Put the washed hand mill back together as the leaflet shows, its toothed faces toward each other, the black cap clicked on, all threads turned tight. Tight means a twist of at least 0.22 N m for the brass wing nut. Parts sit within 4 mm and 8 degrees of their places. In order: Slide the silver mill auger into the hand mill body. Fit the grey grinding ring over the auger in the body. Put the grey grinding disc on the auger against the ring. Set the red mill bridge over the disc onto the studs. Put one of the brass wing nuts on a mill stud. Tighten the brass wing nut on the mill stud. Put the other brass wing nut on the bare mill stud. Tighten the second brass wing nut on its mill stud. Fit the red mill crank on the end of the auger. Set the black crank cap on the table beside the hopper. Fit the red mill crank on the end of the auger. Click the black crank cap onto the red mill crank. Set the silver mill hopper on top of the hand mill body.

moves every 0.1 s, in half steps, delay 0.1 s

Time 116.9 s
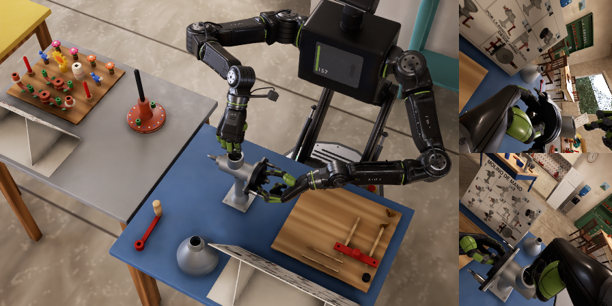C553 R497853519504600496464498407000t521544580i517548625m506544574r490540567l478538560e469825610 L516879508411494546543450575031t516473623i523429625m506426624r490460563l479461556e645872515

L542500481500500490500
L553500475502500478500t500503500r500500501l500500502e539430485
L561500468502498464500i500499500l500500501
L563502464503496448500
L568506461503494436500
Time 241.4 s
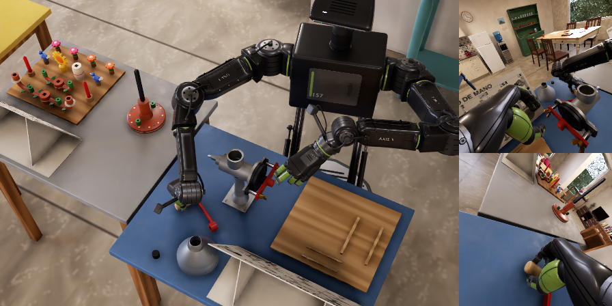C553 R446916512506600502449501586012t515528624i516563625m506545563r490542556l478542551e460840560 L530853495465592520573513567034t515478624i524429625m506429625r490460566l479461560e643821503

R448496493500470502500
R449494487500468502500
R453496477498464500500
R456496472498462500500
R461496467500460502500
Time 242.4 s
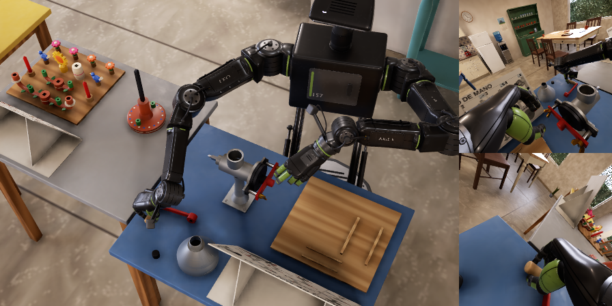C553 R422916497504600506406502533011t515528624i516563625m506545563r490543556l478542550e462842557 L530853495465592520573513567034t515478624i524429625m506429625r490460566l479461560e643821503

R489496468498472502500
R494496479500482502500
R498496489500492500500
hold
R504494503498500502500
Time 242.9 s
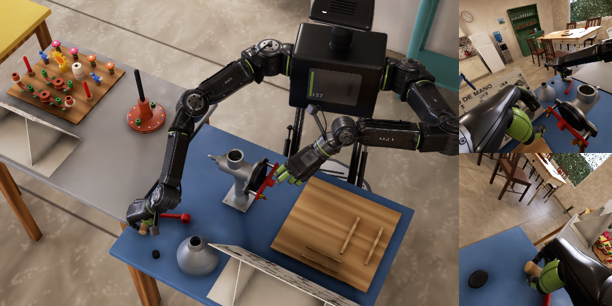C553 R419916490503600507401502515011t515528624i516563625m506545563r490543556l478542550e464843554 L530853495465592520573513567034t515478624i524429625m506429625r490460566l479461560e643821503

hold
R502496502
Rt503513497i501488497r500501500
hold
R504494503
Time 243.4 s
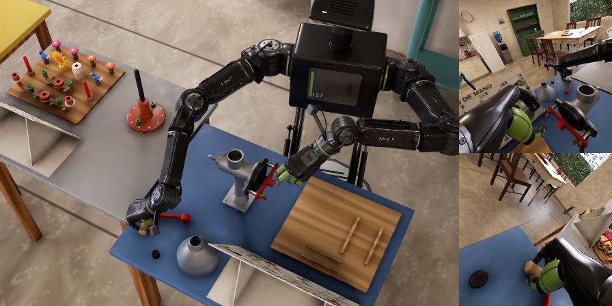C553 R419916490502600506401501515011t516528624i516564625m506545563r490543556l478542550e463843555 L530853495465592520573513567034t515478624i524429625m506429625r490460566l479461560e643821503

R503490505496500499500
R503486509490500500500
R503478517481500503500
R504470523475500504500t501512497i501486496e461470562
R505468527471502503500e461472568
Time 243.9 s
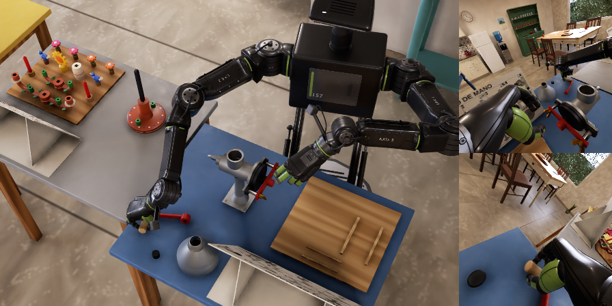C553 R419913492501600496401502514011t516529624i516564626m506545562r490543556l478542550e457838565 L530853495465592520573513567034t515478624i524429625m506429625r490460566l479461560e643821503

R507470530467500502500e462482577
R506474534467500502500e465492581
R506476536467500502500e471496584
R506478538467500502500
R507484540467500502500
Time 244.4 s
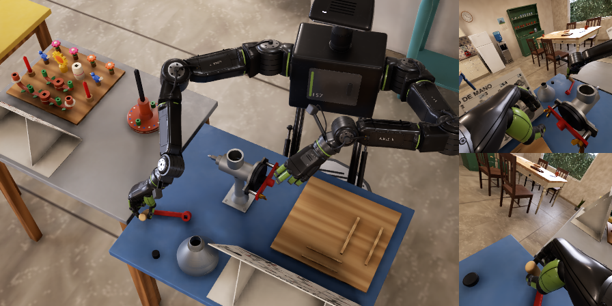C553 R420907498498595469401503514011t516528624i515564626m506545562r490543556l478542550e449835582 L530853495465592520573513567034t515478624i524429625m506429625r490460566l479461560e643822503

R507488538469500503500
R506492536471500503500
R505494529477500502500
R505496519486500501500
hold
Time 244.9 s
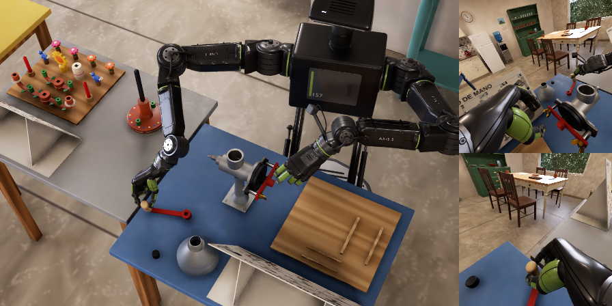C553 R421904507496582444401504513011t516528624i515563626m506545562r490543556l478542550e446840603 L530853496465592520573513567034t515478624i524429625m506429625r490460566l479461560e643822503

R504498503498500500500
hold
hold
hold
R502496502
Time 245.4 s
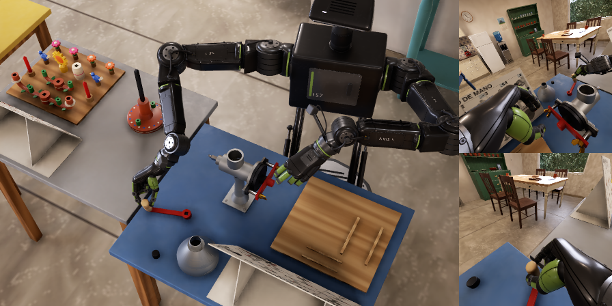C553 R421904507496581442401504513011t516528624i515563626m506545562r490543556l478542550e445840604 L530853495465592520573513567034t515478624i524429625m506429625r490460566l479461560e643822503

R501496504498500500500
R503496507496500499500
R502498511492500501500
R504498513487500502500
R503498515487500502500
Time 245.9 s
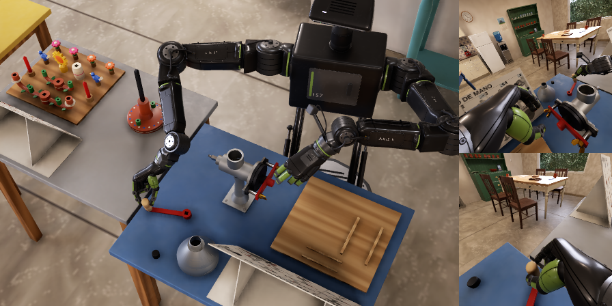C553 R421904508496580440401504513011t516528625i515563626m506545562r490543556l478542550e445841606 L530853495465592520573513567034t515478624i524429625m506429625r490460566l479461560e643822503

R504498511492500501500t500513496
R503496507494500501500
hold
R502496502
hold
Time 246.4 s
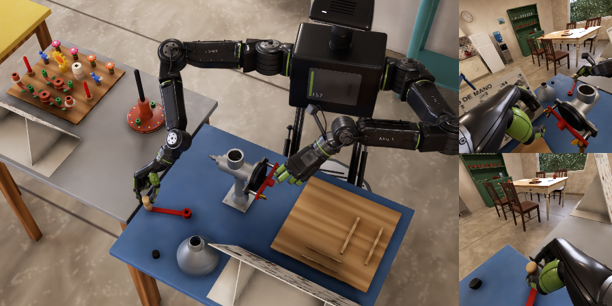C553 R421904510495575434401504512011t515528624i515563626m506545562r490543556l478542550e446842610 L530853495465592520573513567034t515478624i524429625m506429625r490460566l479461560e643822503

hold
Rt500506498i501494498
R502498500t501500500i500499500
Rt500498500i500502500
Rt500496500i500504500
Rt500490500i500512500m500500502r500499502l500499501
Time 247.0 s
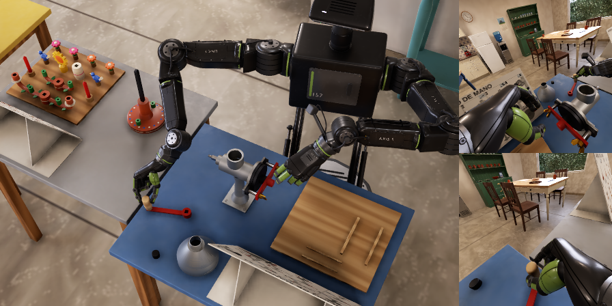C553 R421904510495575434401504512014t515526624i515564626m506545562r490543556l478542550e446842610 L530853495465592520573513567034t515478624i524429625m506429625r490460566l479461560e643822503

Rt500490500i500513500m500497504r500496504l501498505
Rt500494500i500508500m500499506r500499505l500499504
Rm500500506r500499503l501499506
Rm500500506r500501504
Rm500500505l501499504
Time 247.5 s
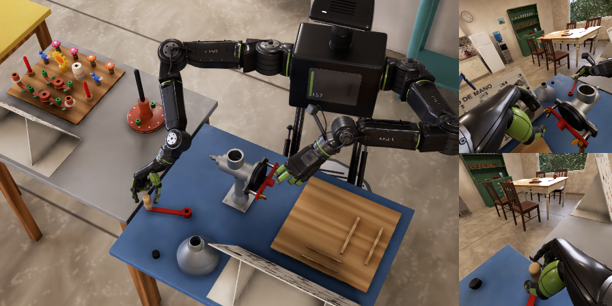C553 R421904510495575434401504512029t515516624i515577626m506544569r490541561l478540555e446842610 L530853495465592520573513567034t515478624i524429625m506429625r490460566l479461560e643822503

Rm500500504r500501503l500500502
Rr500500502l500500501
hold
Rr500499501
Rr500499501
R503492505
R503486509
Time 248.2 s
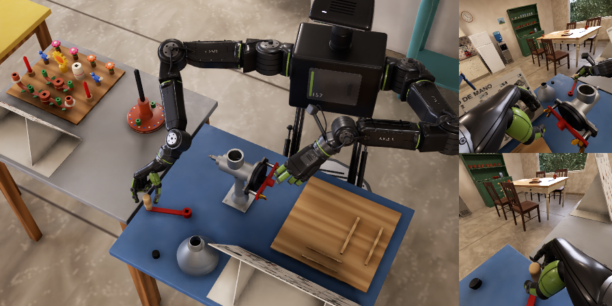C553 R421904510495575434401504512029t514516624i515577626m506544574r490540565l478540559e446842610 L530853495465592520573513567034t515478624i524429625m506429625r490460566l479461560e643822503

R502474513502498500500
R503462515504496503500
R504456511510488510500
R503458505519474518500
R504466499528462523500
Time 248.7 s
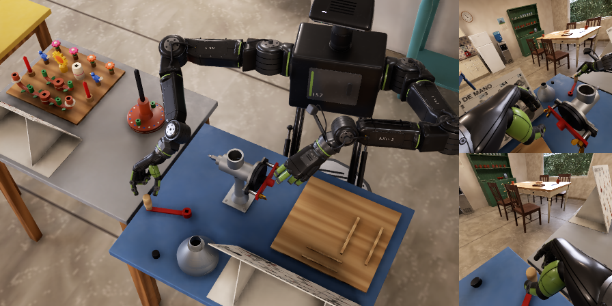C553 R422896513496578438400499506029t515516624i515577626m506544574r490540566l479540559e446843615 L530853496465592520573513567034t515478624i524429625m506429625r490460566l479461560e643822503

R505478497534452528500
R505484493538446529500
R506490491538442525500
R506492491539440521500
R506496491538438517500
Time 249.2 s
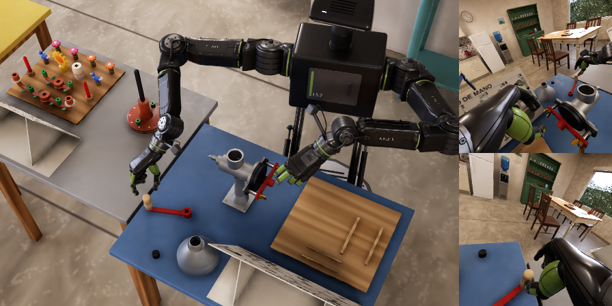C553 R422893512498594466412483457029t515516624i515577626m506544574r490540566l479540559e446842616 L530853495465592520573513567034t515478624i524429625m506429625r490460566l479461560e643822503

R506498489536440513500
R506502491535442508500
R506502491530450505500e500480464
R503500494520464503500e499480469
R502498498512478502500
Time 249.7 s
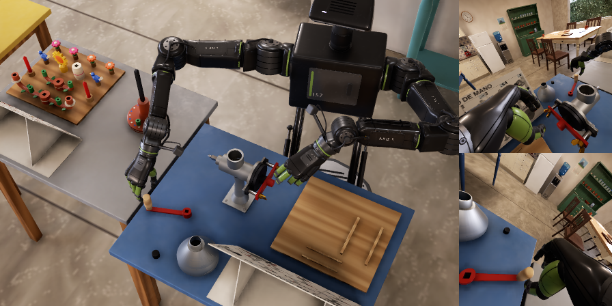C553 R423894510500600496445497416029t515516624i515577626m506544574r490540566l479540559e446839609 L530853495465592520573513567034t515478624i524429625m506429625r490460566l479461560e643822503

R504500503
hold
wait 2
Ri500501500m500500501
Rt500494501i501509501m499500511
Rt500483501i504519501m498510532
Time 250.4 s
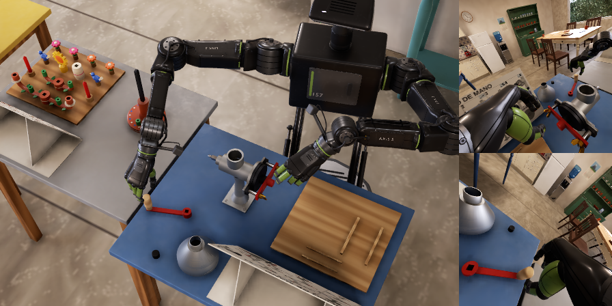C553 R423894510500600500451500413030t515516624i515578626m506544575r490540566l479540559e446837607 L530853495465592520573513567034t515478624i524429625m506429625r490460566l479461560e643822503

Rt501479500i506521500m499538546
Rt501479498i506516498m501559537
Rt500486498i505510498m502544518
Ri503505498m502525501
Rm500511499
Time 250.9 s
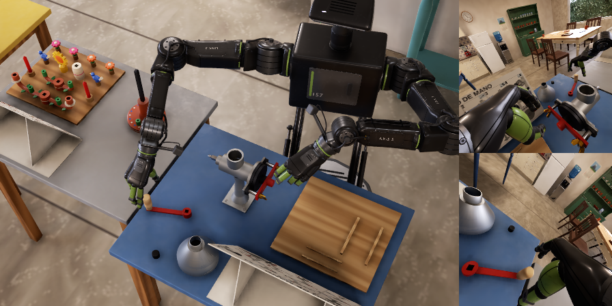C553 R423894510500600500451500413093t515490624i522601626m506596626r490540566l479540559e446837607 L530853495465592520573513567034t515478624i524429625m506429625r490460566l479461560e643822503

hold
Rt500513501i500490500m500488500
R502500502t500517502m500488500
R502504502t500516501m500489500
R502508502t500513500i500492499m500488500
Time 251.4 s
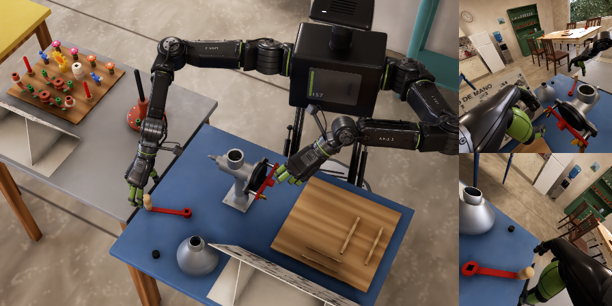C553 R423894510500600500451500413080t515499624i523593626m506595625r490540566l479540559e446837607 L530853495465592520573513567034t515478624i524429625m506429625r490460566l479461560e643821503

R500510502t500512500i500490500m500488500
R500512502502500502500t500513500i500489500m500488500
R502512502t500511500i500488500m500488500
R502510502t500508500i500489500m500490500
R500510502t501505499i500497499m500496499
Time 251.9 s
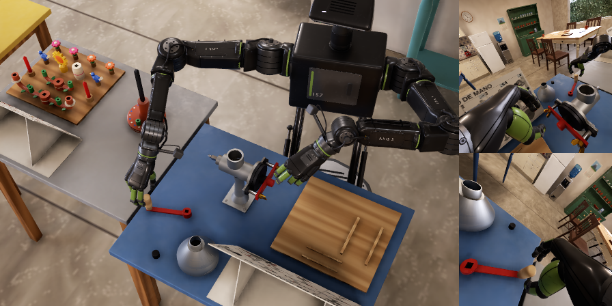C553 R423898510499600501451500413042t515520625i523577626m506576625r490540566l479540559e446838606 L530853495465592520573513567034t515478624i524429625m506429625r490460566l479461560e643821503

R500512502t500501500i500496500m500497500
R500512502t500506499i500495499m500496499
R500510502500500502500t501514497i500490499m500491498r500500497l500500498
R502506502t500502500i500499500m500499500r500500501l500499500
R502504502t500494501i500503501m500503501r500500501
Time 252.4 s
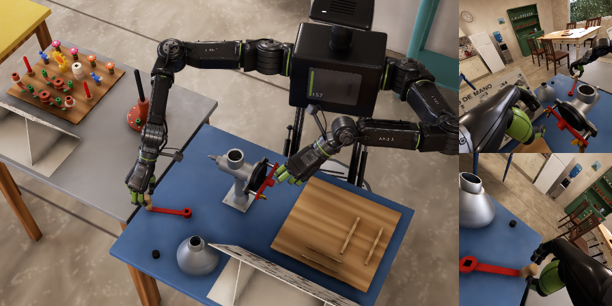C553 R422902510499600501451500413025t515528623i523568625m506568624r490540565l478540559e446838606 L530853495465592520573513567034t515478624i524429625m506429625r490460566l479461560e643821503

R502502502t499490502
Rt500494501
Rt500499500
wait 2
Rt500505500i500494500m500495500
Rt500505500
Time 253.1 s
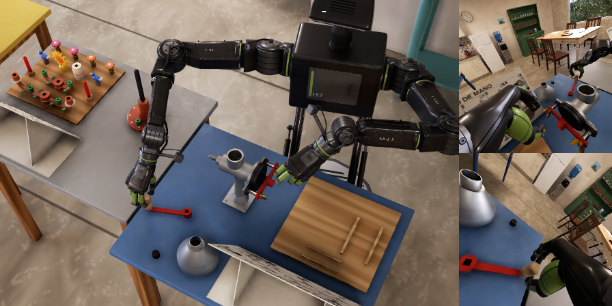C553 R422903511498600501451500413032t515523624i523570626m506570625r490540566l478539559e446838606 L530853495465592520573513567034t515478624i524429625m506429625r490460566l479461560e643821503

Rt500505500i500494500m500495500
Rt500504500i500494500m500495500
Rt500504500i500494500m500495500
Rt500501500i500498500m500499500
Rt500507498i500497498m500498498
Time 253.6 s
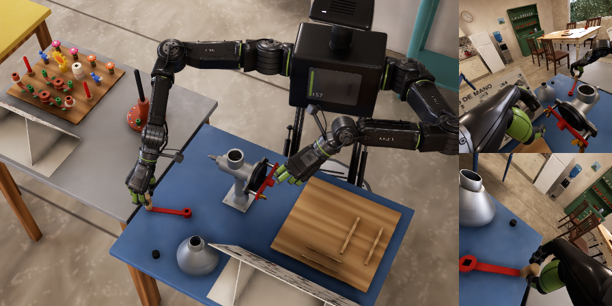C553 R422903511498600500451499413021t515528625i524562626m506564626r490540566l478539559e446838606 L530853495465592520573513567034t515478624i524429625m506429625r490460566l479461560e643821503

Rt501514496i499494498m500495498r500500497l501501498
Rt502519494i499491497m500492497l501501497
Rr500500497
Ri498489497m499490497r500500497l501500498
Rt501517495r500500497l500500498
Rr500500497l500500498
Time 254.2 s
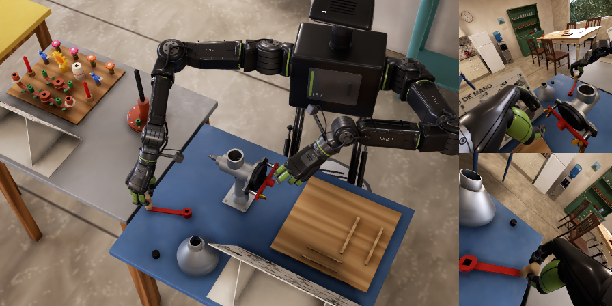C553 R422903511498600500451500413018t516530624i524562626m506564625r490540562l479540556e446838606 L530853495465592520573513567034t515478624i524429625m506429625r490460566l479461560e643821503

Rt501512497i499493498m500494498r500500497l500500498
Rl500501498
R504496503500504500500r500501498l500501498
R506496503500512500500l500501498
R507498505500524500500
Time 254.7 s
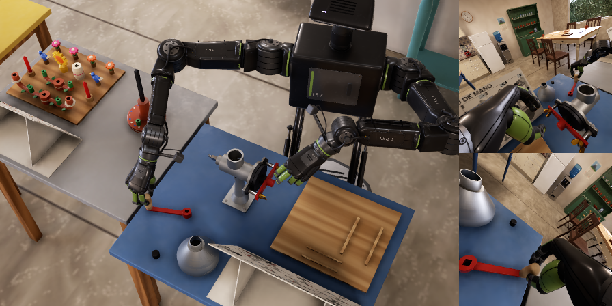C553 R422903511498600501450500413018t515529624i524561626m506563625r490540558l479540553e446838606 L530853495465592520573513567034t515478624i524429625m506429625r490460566l479461560e643821503

R511496508500538500500r499501499l500501499
R512496510500548500500
R512496510500552502500t503514496m500493497
R513496508500554502500t503516496r500501499
R513496508500556500500t504517495i498492497m500492496
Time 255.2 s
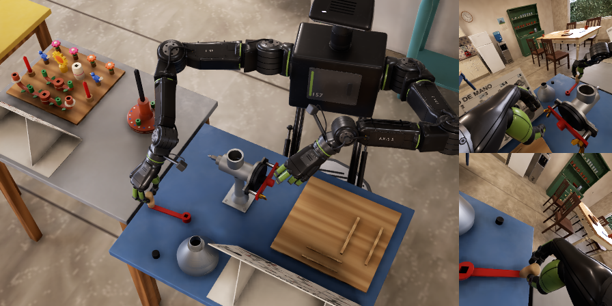C553 R424903513498600501420499440018t514529624i524561626m506564626r490542557l478542551e446838602 L530853495465592520573513567034t515478624i524429625m506429625r490460566l479461560e643822503

R512496510500556500500t504519494i498491497m500491496r500501499
R514496513502556500500
R514496511502556500500e507486450
R512496510500554500500e509484451
R512496510500554500500
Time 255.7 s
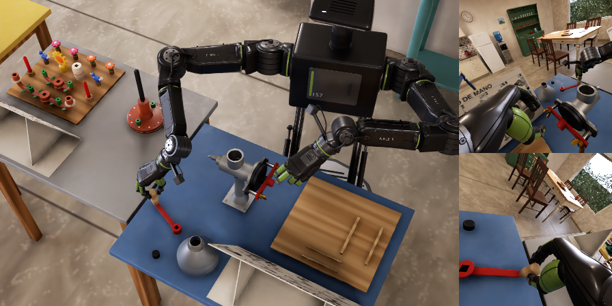C553 R427903515499600501402499483018t514530624i524561626m506564625r490543556l478542551e446836594 L530853495465592520573513567034t515478624i524429625m506429625r490460566l479461560e643821503

R514496513500556500500
R514496511500554500500
R513498508502552500500
R511498508502542500500
R509498508500530500500
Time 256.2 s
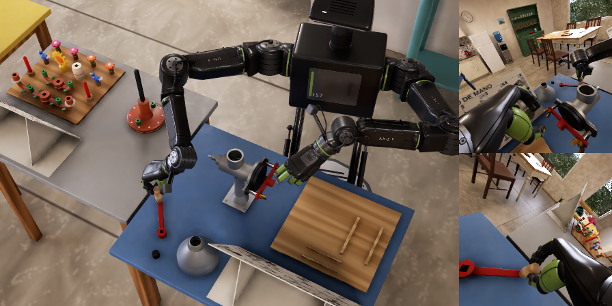C553 R430903517499600501405499532018t514530624i524561626m506564625r490543556l478542551e449834583 L530853495465592520573513567034t515478624i524429625m506429625r490460566l479461560e643822503

R505498505500518500500
Rt505518494
hold
hold
Rt502509497i499495498m500495498
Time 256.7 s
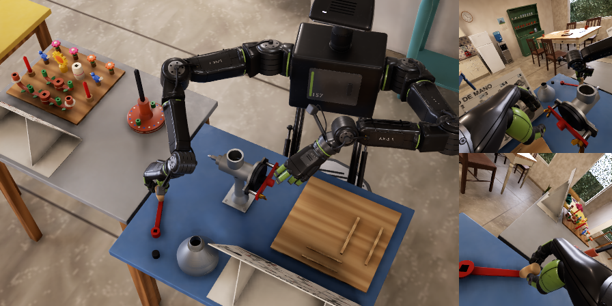C553 R431903518500600502411499546018t515530624i524561626m506564625r490543556l478542551e450834580 L530853495465592520573513567034t515478624i524429625m506429625r490460566l479461560e643822503

Rt499500500i500499500m500500501
Rt499498500i500502500m500502500
Rt500496500i500504500m500504500
Rt500491500i500512499m500511499r500499502l500499501
Rt501485500i500518500m500515500r500497503l500499503
Rt500489500i500513500m500511500r500498506
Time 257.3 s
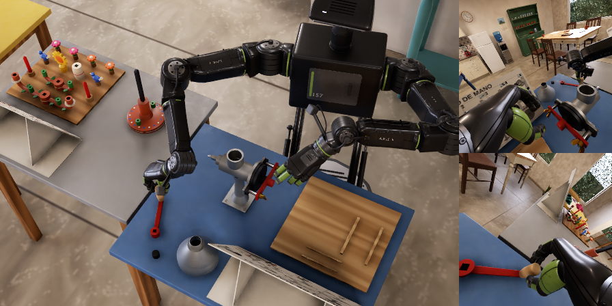C553 R431903518500600502411499546028t514524624i524567625m506569625r490542556l478541551e450834580 L530853495465592520573513567034t515478624i524429625m506429625r490460566l479461560e643822503

Rt500495500m500505500r500499504l501498506
Rt500499500r500500503l501500503
Rr500500502l500500503
Rr500500502l500500502
Rr500500502l500500502
Rr500500502
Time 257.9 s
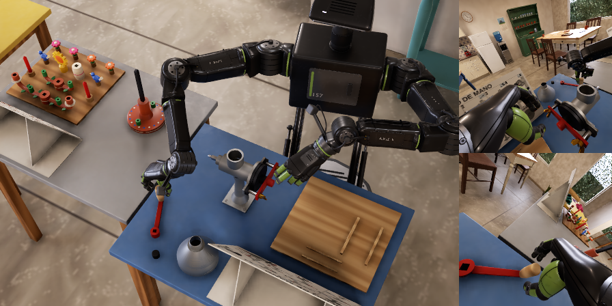C553 R431903518500600502411499546051t515514624i524580625m506580625r490540564l478540558e450834580 L530853495465592520573513567034t515478624i524429625m506429625r490460566l479461560e643822503

Rr500500502l501500501
hold
R502492502
R502482502l500499500
R502468500500496502500
R503456494500490502500
R502458478500474500500
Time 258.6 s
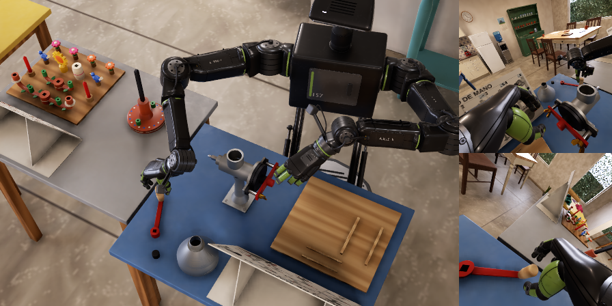C553 R431900518499600501411499545051t515514624i524580625m506580625r490540566l479539559e450833580 L530853495465592520573513567034t515478624i524429625m506429625r490460566l479461560e643822503

R502474454498454500500
R499494427498440502500
R497512402497434504500
R496526398497432504500e516502458
R498534406499432504500e515508464
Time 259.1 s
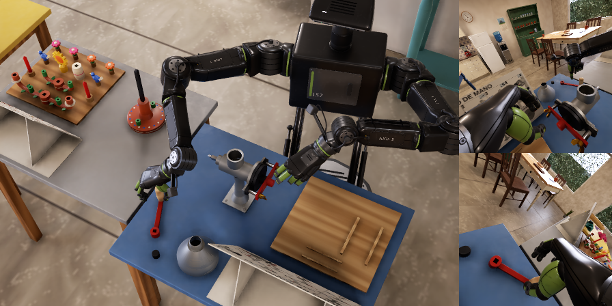C553 R430896503498600500400498504051t515514624i524580625m506580625r490540566l479539559e451832577 L531853496465592520573513567034t515478624i524429625m506429625r490460566l479461560e643822503

R498532431497440504500
R501526462498456502500
R501514484498476502500
R501506496498490502500
hold
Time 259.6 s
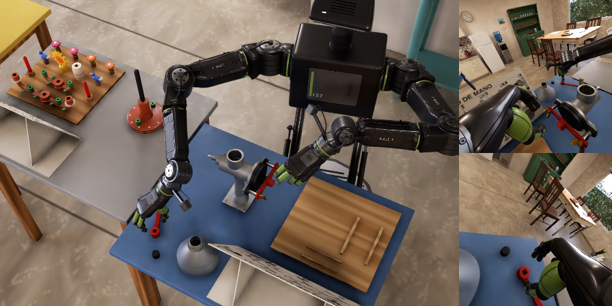C553 R429903487496600499409496459051t515514624i524580625m506580625r490540566l479539559e453835572 L530853495465592520573513567034t515478624i524429625m506429625r490460566l479461560e643822503

hold
hold
R502508500
R502518500
R502530502500502500500
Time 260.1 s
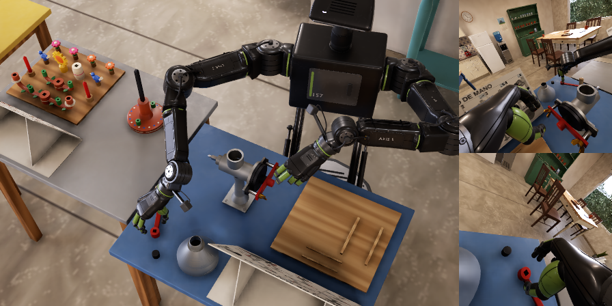C553 R429905486496600498409496458051t515514624i524580625m506580625r490540566l479539559e453835572 L531853495465592520573513567034t515478624i524429625m506429625r490460566l479461560e643822503

R502538502
R504538501
R504530501500500500500
R502520502
R502512502
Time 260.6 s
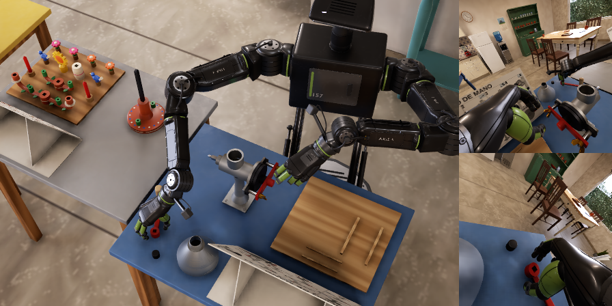C553 R429915486496600499409496459051t515514624i524580625m506580625r490540566l479539559e454840570 L530853495465592520573513567034t515478624i524429625m506429625r490460566l479461560e643822503

hold
hold
hold
Rt500505500i500495500m500495500
hold
Rt500505500i500495500m500495500
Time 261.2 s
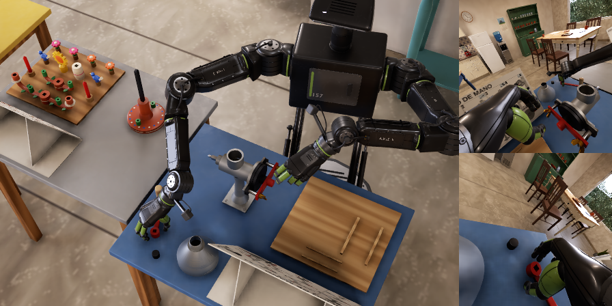C553 R429916486496600499409496459044t515517624i524576625m506576625r490540566l479539559e454840569 L530853495465592520573513567034t515478624i524429625m506429625r490460566l479461560e643822503

Rt500504500i500495500m500495500
Rt500504500i500495500m500495500
Rt500504500i500495500m500495500
Rt500504500i500495500m500495500
Rt500504500i500495500m500495500
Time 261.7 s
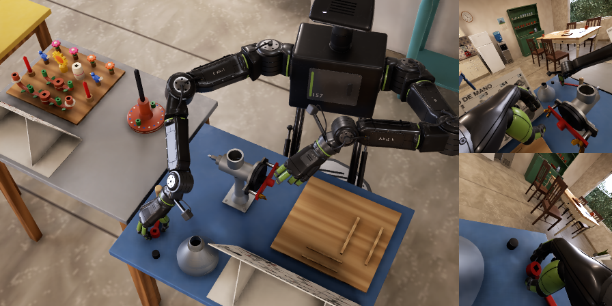C553 R429916486496600499409496459032t515522624i524569625m506569625r490540566l479539559e454840569 L530853495465592520573513567034t515478624i524429625m506429625r490460566l479461560e643822503

Rt500504500i500495500m500500499
Rt500504500i500495500m500501500
Rt500502500i500495500m500502500
Rt500504499i499497499m500498500
Rt501514496i498493497m500493498r500501498l500501498
Rt502524492i498489496m499489496r500500497l501500497
Rt503526491i498487495m499488495r500500497l501501497
Rt502520494i499489497m500491497r500500497l501501497
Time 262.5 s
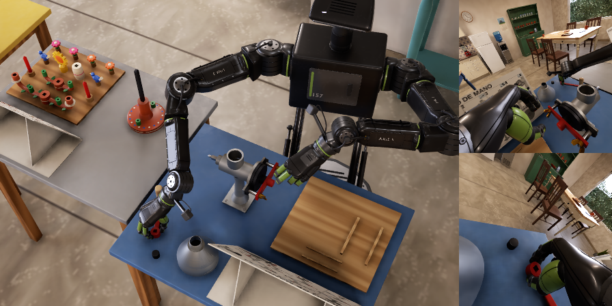C553 R429916486496600499409496459022t515528624i524564625m506566625r490540564l479539557e454840569 L530853495465592520573513567034t515478624i524429625m506429625r490460566l479461560e643822503

Rm500491497r500500497
Rr500500497l500500498
Rr500500497l500500498
R503492505496498499500
R508484510488494498500r500501497l500501498
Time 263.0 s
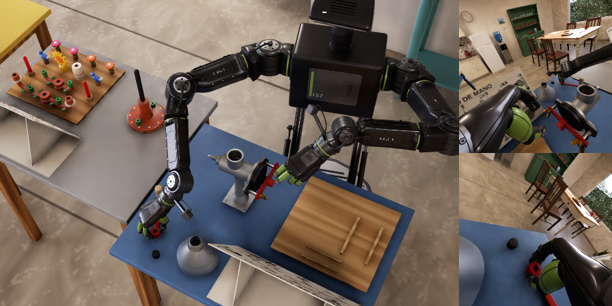C553 R429916486496600498409496459022t515528624i524563625m506566625r490540559l479540553e454840569 L530853495465592520573513567034t515478624i524429625m506429625r490460566l479461560e643822503

R516468523475488493500
R528452537461480489500
R536442549454474486500t503521493i498488496r500501499l500501499
R540442558450470483500t503524492i497487495m500489496
R542444560449468481500t504526491i497486495m500488496r499501499
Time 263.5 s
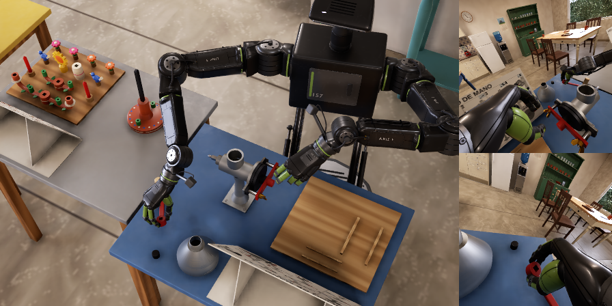C553 R436906494507595469416488446021t514528624i525563625m506566625r490541557l478542551e447840592 L530853496465592520573513567034t515478624i524429625m506429625r490460566l479461560e643822503

R541448564449466479500t504528490i497485495m499487495r499501499
R537452564449464477500t505528490m499487495
R534458563452464475500t506528490r500501500
R530462562452466473500
R526466561450466471500
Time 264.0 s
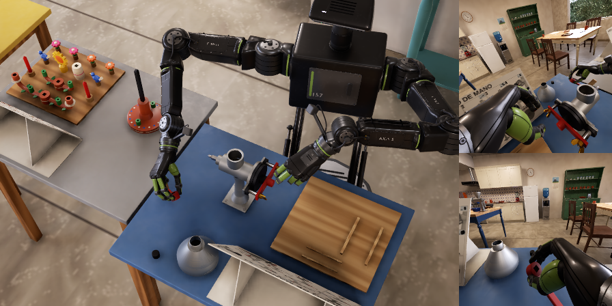C553 R446893509539568438433475430021t512528624i524562625m506566625r490543556l478542551e448845626 L530853496465592520573513567034t515478624i524429625m506429625r490460566l479461560e643822503

R528474562452466471500
R530480562455466470500
R536484563457466470500t507528490
R544484563456468472500
R548478559462470475500
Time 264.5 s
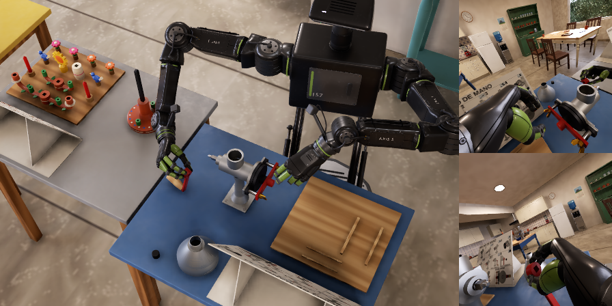C553 R457885527574521436448458426021t514528624i524562625m506565625r490543556l478542551e450844632 L530853495465592520573513567034t515478624i524429625m506429625r490460566l479461560e643822503

R549470553469474478500
R546466541477480482500
R534470528484488489500
R520482516491494494500
R509492506496496497500
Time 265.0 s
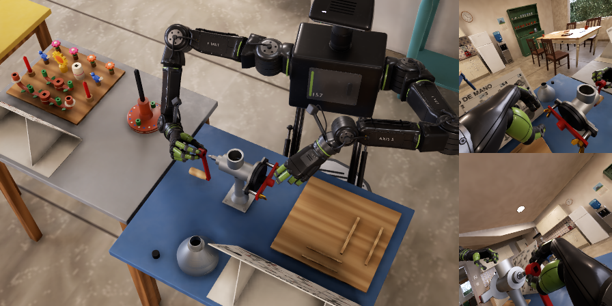C553 R467878537584499446453451427021t516528624i524562625m506565625r490543556l478542551e450844632 L531853495465592520573513567034t515478624i524429625m506429625r490460566l479461560e643822503

R504496501
hold
hold
R506496499501500504500
R509496497503498509500
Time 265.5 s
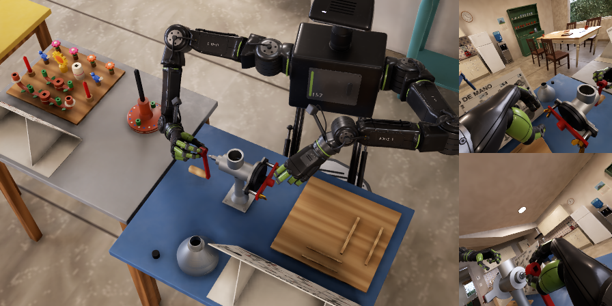C553 R467878537585499447454450426021t516528624i524562625m506565625r490543556l478542551e450844632 L530853495465592520573513567034t515478624i524429625m506429625r490460566l479461560e643822503

R511496496502498511500
R513496494502498511500
R516496493
R515498495499500504500t503529489
R513498496500500502500
